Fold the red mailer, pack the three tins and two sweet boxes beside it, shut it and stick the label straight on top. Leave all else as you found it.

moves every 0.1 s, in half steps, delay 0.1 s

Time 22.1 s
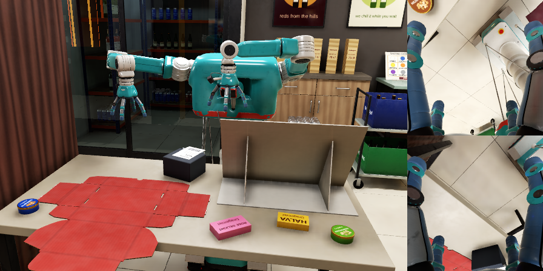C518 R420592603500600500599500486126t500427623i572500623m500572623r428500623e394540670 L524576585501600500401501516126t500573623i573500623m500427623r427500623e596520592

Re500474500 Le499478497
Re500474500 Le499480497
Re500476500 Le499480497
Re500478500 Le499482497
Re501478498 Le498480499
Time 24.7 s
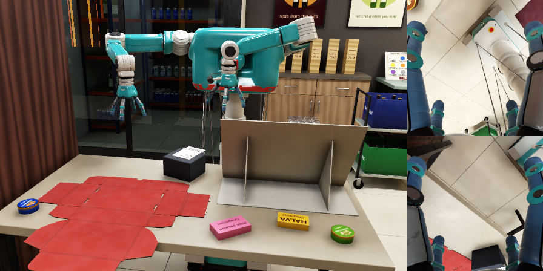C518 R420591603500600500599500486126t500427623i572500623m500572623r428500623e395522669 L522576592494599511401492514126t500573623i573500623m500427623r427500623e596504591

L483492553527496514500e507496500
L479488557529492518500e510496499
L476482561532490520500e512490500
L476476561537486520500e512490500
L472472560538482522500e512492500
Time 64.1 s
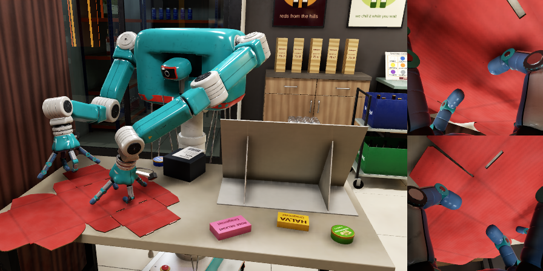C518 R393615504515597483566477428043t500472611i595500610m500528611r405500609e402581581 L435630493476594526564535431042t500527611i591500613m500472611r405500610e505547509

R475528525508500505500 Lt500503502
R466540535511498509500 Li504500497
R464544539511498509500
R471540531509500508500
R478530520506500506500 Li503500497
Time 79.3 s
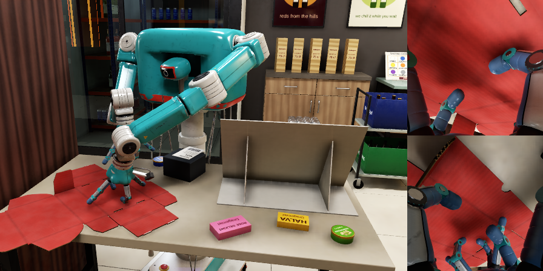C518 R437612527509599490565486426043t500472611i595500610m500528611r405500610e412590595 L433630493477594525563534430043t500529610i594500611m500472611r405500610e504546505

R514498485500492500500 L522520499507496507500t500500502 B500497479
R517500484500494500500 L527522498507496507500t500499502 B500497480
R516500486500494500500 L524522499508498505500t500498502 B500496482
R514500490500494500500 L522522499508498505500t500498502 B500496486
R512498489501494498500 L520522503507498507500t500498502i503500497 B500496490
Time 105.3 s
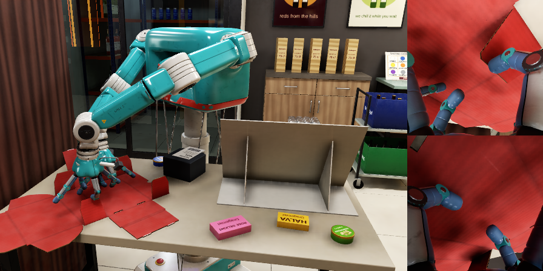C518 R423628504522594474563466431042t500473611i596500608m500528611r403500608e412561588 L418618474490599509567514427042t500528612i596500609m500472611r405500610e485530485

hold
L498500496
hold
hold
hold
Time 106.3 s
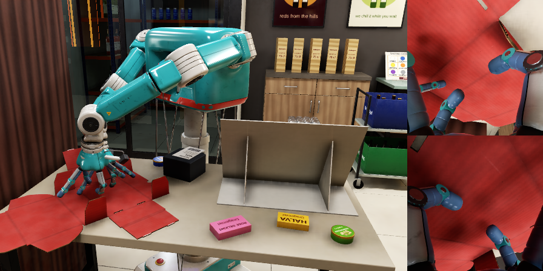C518 R423628504523594474563466431042t500473611i596500608m500528611r403500608e412561588 L426613471491599509567513427042t500528611i595500610m500472611r405500610e494524479

L612500456496500495500e581464461
L618500453496500495500e589466466
L624500452496500495500e592472470
L620504455496500495500e590478480
L599518462498500496500e567496487
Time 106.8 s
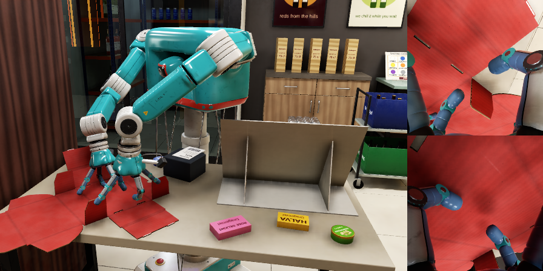C518 R423628504523594474563466431042t500473611i596500608m500528611r403500608e412561588 L458613459495600504567507426042t500528611i595500610m500472611r405500610e518515470

L569534472498500496500e539512494
L536556484e506532499
L510570492e485548502
L498560496e479544503
L498542499
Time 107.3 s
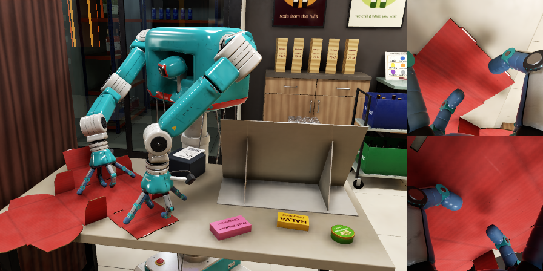C518 R423628504523594474563466431042t500473611i596500608m500528611r403500608e412561588 L470626454497600503568504426042t500528611i595500610m500472611r405500610e521523470

L498520499
hold
L499500497
hold
hold
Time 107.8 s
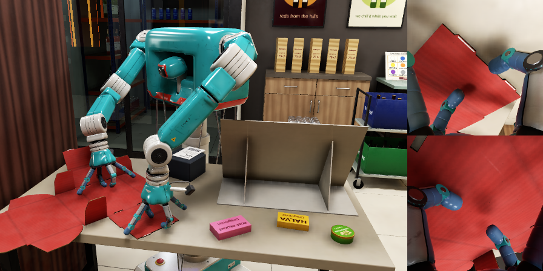C518 R423628504523594474563466431042t500473611i596500608m500528611r403500608e412561588 L470630454497600503568504426042t500528611i595500610m500472611r405500610e520525470

L498506496
L495512497
L496516500
L496516502
L494510501
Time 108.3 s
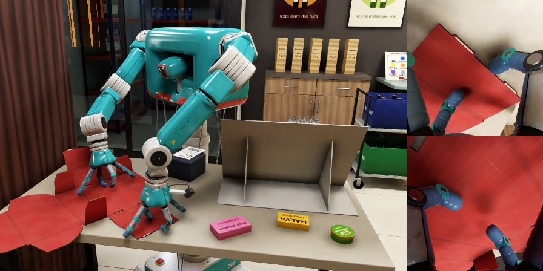C518 R423628504523594474563466431042t500473611i596500608m500528611r403500608e412561588 L470633454497600503568504426042t500528611i595500610m500472611r405500610e519528470

L493506503
L491504506m500498501
Rt500498502 L491502506m500497502
L494498506502502501500m500496502
L495492504505502503500
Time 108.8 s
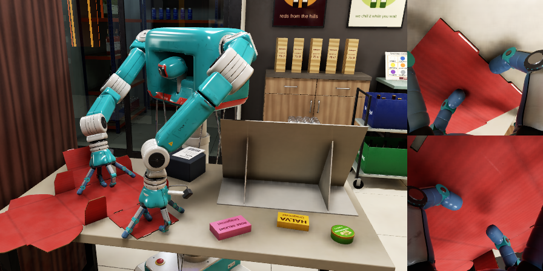C518 R423628504523594474563466431042t500473611i596500608m500528611r403500608e412561588 L469633455497600503568504426042t500529611i595500610m500474610r405500610e518528471

L496484502513500510500t500499500i501500499m500502500r499500499
L496478502517500515500t500496498i499500501m500507497r501500501
L495470504518500516500i498500502m500508497r502500502
L491462506517500515500t500494497i497500503m500506497r503500503
Rt500499502 L484460514511500509500t500496499i502500498m500495502r498500498
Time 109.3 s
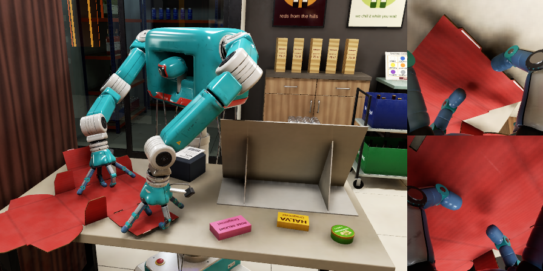C518 R423628504522594474563466431043t500472611i596500608m500528611r403500608e412561588 L468627456486598515566520428041t500532612i594500611m500477609r406500611e526527469

L479460522t500495499e501470498
L474466526
L479476522t500492498
Rt500499502 L495490504m500499500
L513508482t500492498
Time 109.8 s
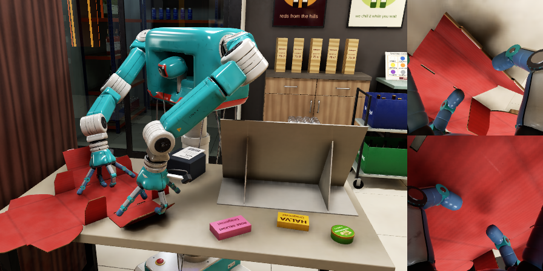C518 R423628504522594474563466431042t500473611i596500608m500528611r403500608e412561588 L464618460484597517566523428045t500531612i596500609m500472611r404500609e527521469

L526542469493500493500t500496499
L526570469485500486500t500501500
L512564484489500491500t500503501e471532505
L500542496495500497500t500503501
L491522506
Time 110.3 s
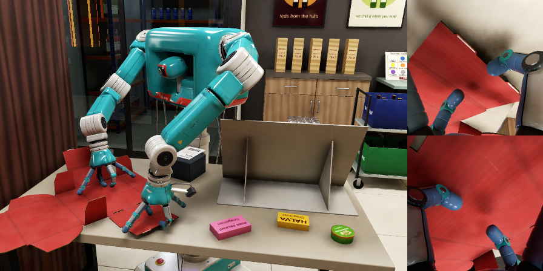C518 R423628504523594474563466431042t500473611i596500608m500528611r403500608e412561588 L469631454490599511567514427042t500527611i596500609m500472611r404500609e523529470

L485506517
L486488515502500501500
L490472508503500502500
L490452508
L483436516502500501500
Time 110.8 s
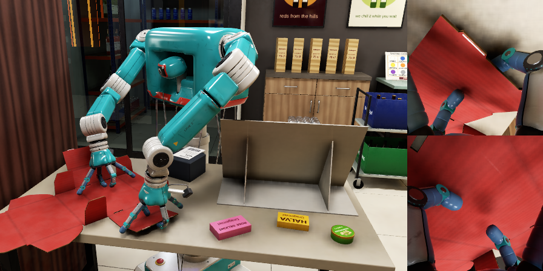C518 R423628504522594474563466431042t500473611i596500608m500528611r403500608e412561588 L467629458490599511567515427043t500528611i596500609m500472611r404500609e523525470

L473424525e499444497
L463418536e492440502
L460426541e486448503
L455436545
L452450550t500499499
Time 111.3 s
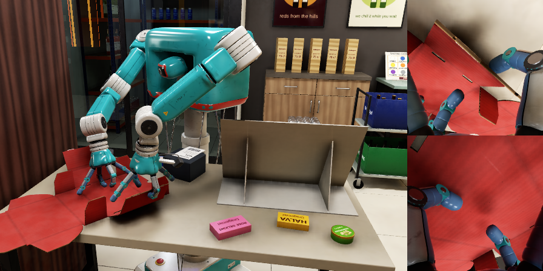C518 R423628504523594474563466431042t500473611i596500608m500528611r403500608e412561588 L458609467489599511567515427044t500529612i596500609m500472611r404500609e521511470

L446458556
L442470558e455480512
L442482558e448484515
L451492552t500498499
L460502541
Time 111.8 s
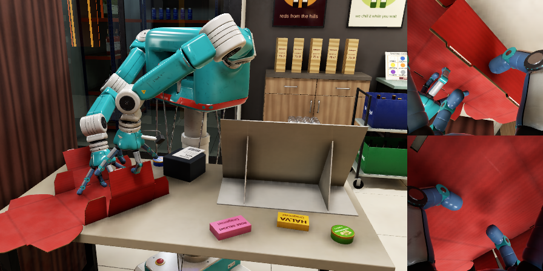C518 R423628504523594474563466431042t500473611i596500608m500528611r403500608e412561588 L444600483489599511567515427044t500529611i596500609m500472611r404500609e508507473

L474506526
hold
L512490484
L530476462
L540464454
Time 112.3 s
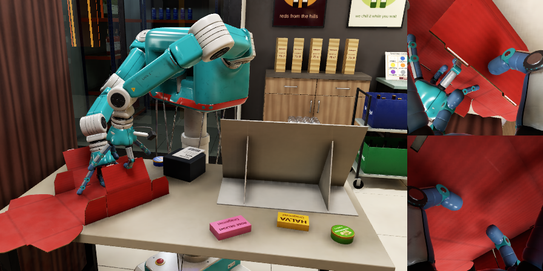C518 R423628504523594474563466431042t500473611i596500608m500528611r403500608e412561588 L441599485490599511567515427042t500528611i596500609m500472611r404500609e509506473

L538460458e547474492
L521474473t500500501
Lt500501501
L499500497
Rt500498502
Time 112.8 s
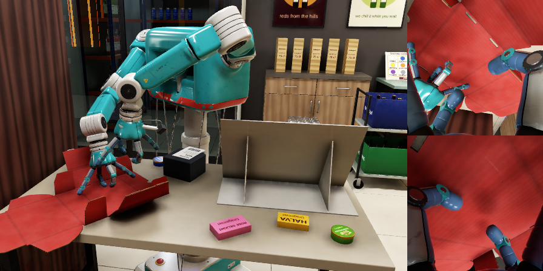C518 R423628504523594474563466431042t500473611i596500608m500528611r403500608e412561588 L448593478489599511566515427042t500528611i596500609m500472611r404500609e516503472

hold
L499500497t500505505i497500503m500495505r503500503
Lt500519512i490500508m500481512r510500508
Lt500530512i482500512m500470513r518500512
Lt500536506i480500512m500466507r520500512
Lt500525501i485500508m500476502r515500508
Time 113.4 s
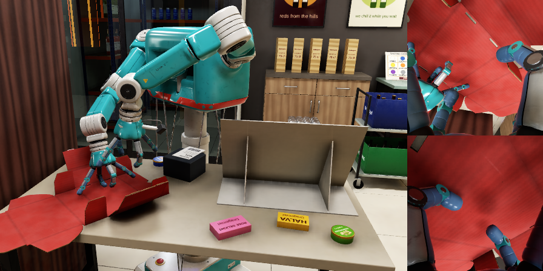C518 R423628504523594474563466431042t500473611i596500608m500528611r403500608e412561588 L448593478489599511567515427077t500545623i588500615m500455622r412500615e516503472

Lt500516499m500483499
Lm500492499
hold
R502516501 Lm500499499
R502494501
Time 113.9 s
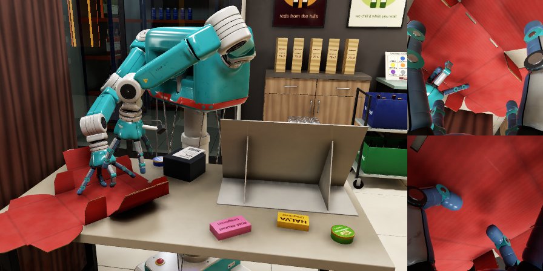C518 R423628504523594474563466431042t500473611i596500608m500528611r403500608e412561588 L448593478490599511567515427126t500573624i573500623m500428624r427500623e516503472

R500466500
R500426500e454496516
R502400504498502496500t500500499e451484514
R506396509501508494500
R512406515505518489500 L499500502500498500500
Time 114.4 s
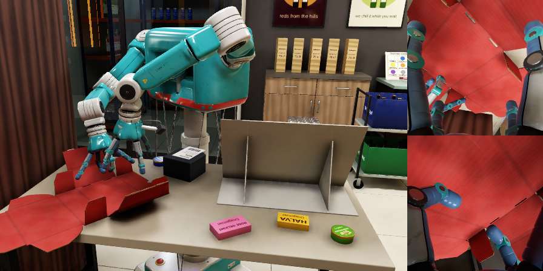C518 R424610505526593473560463429044t500471612i596500608m500528611r403500608e402559592 L447593478490599511567515427126t500573624i573500623m500427623r427500623e516503472

R526440530508538479500 L492516509499488497500
R539472548515556469500t500500499 L483534520498474496500
R543488555519568462500 L472552530497460493500
R543490555518572459500 L463564536496450491500e424528521
R543490555518572459500 L459574540495444490500e413532531
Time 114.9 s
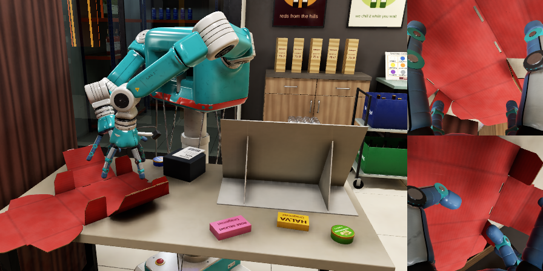C518 R433600517537587468505464407044t500471611i596500608m500528611r403500608e400571603 L441604483492599507585510448126t500573624i573500623m500427623r427500623e504507475

R545490556519572458500 L456576544495440490500e407542539
R544490554520570461500 L462566538495446490500e425544538
R544490551518564464500 L470552529495456492500
R540490546516556467500 L479540522498468496500
R531492538513544475500 L486524515498480499500
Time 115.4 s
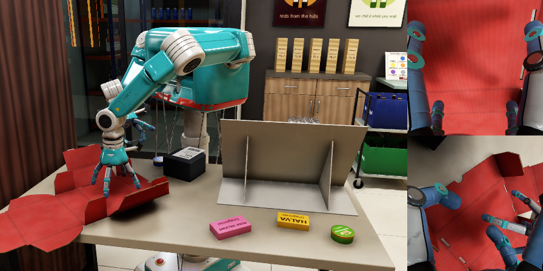C518 R445598531544579456439490421044t500471611i596500608m500528611r403500608e411587619 L432622492499600501600501491126t500573624i573500623m500427623r427500623e486519484

R522494525509532482500 L493510507498490499500
R516496517505520489500
R508498510503510495500 L502498501
R505498503
hold
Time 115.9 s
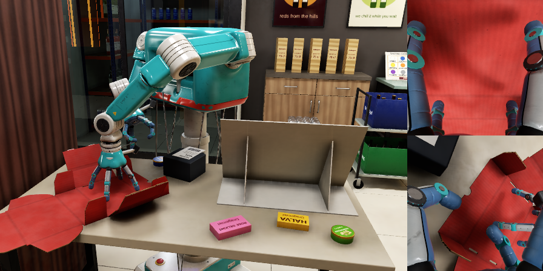C518 R448597535543577452426500433044t500471611i596500608m500528611r403500608e416591623 L431623493500600500600500495126t500573624i573500623m500427623r427500623e484520485

hold
hold
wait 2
L502496504
hold
hold
